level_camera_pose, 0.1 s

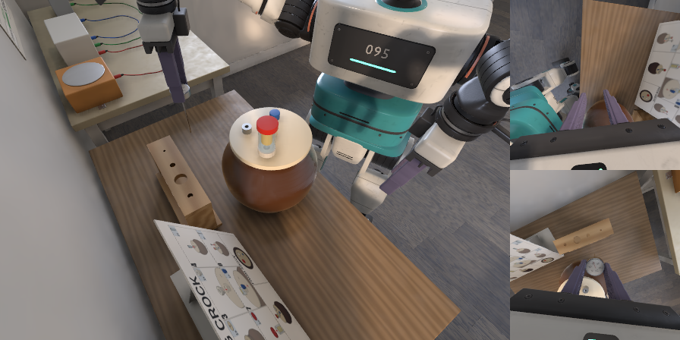R -168 369 502, -1 100 0, -4 0 100, 42. L 268 448 315, -13 99 11, -67 0 -75, 41. Base. Camera 1441, -1 80 60, 100 1 0
R458592376499600500496500600042 L567612329487599511433500425041 B500500500

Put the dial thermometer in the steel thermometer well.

R471586375500600500495500600032
